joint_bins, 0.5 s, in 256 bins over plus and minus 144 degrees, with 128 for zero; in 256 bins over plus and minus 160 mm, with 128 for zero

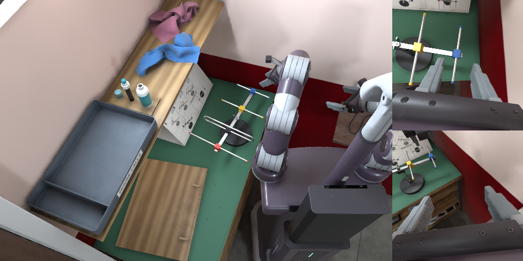R joints 14 -19 31 144 108 43 22, 357 -114 334, 64 51 -57, 67 -73 10, 94. L joints -19 26 15 97 130 -46 116, 510 164 275, 29 49 -82, 86 -50 1, 50. Torso joints 774. Base. Camera -467 349 1475, 51 9 -86, 3 -100 -9

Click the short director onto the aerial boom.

128 128 128 128 128 128 128 255 127 128 128 128 128 127 128 135 128 128 128 128
